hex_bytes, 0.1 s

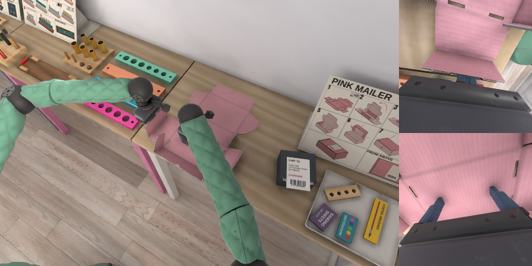R -75 944 506, 1 100 1, 84 0 -55, 107. L -249 936 618, 3 100 -2, -55 0 -83, 0. Base. Camera 959, -6 86 51, 100 7 0

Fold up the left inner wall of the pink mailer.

80080080080080080004C8237FD802800800800FFF800800800
